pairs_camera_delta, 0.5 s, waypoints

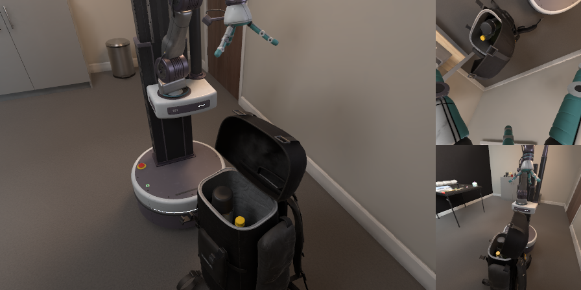R 66 -266 776, 13 87 48, 65 -44 62, 119, tips 0 -100 101, 86 50 102, -86 50 102. Camera 1239, 1 -79 -61

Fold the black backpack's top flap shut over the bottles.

position x=+121 y=+48 z=-11 rotation rx=-17.3 ry=-18.6 rz=-22.8 thumb thumb_x=+0 thumb_y=-1 thumb_z=-2 index index_x=+2 index_y=+1 index_z=-3 middle middle_x=-2 middle_y=+1 middle_z=-3
